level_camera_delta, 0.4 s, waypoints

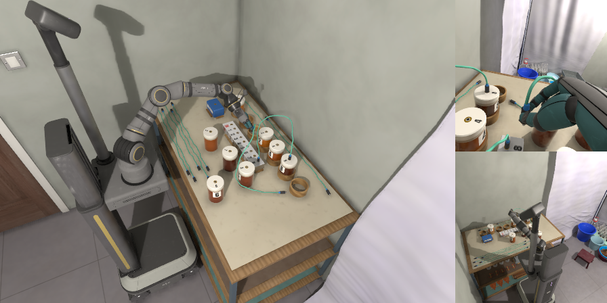R 121 936 1041, 56 83 0, 15 -10 -98, 0, tips 14 38 104, 13 58 105, 6 38 53. Base. Camera 1187, 0 73 68, 100 0 0

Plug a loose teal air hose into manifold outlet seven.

R523601500503502496500t502521489i503477492m500499501 B500501500
